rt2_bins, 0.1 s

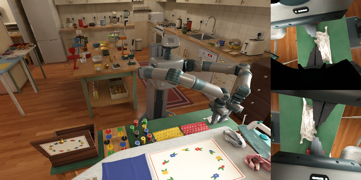R 624 116 813, 0 1 -100, 100 -2 0, 0. L 623 194 818, 0 -35 -94, -100 1 0, 2. Base. Camera 1226 -654 1633, -81 23 -54, 29 96 -3

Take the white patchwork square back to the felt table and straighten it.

0 129 127 128 128 128 128 253 129 129 130 130 128 128 255 128 128 128
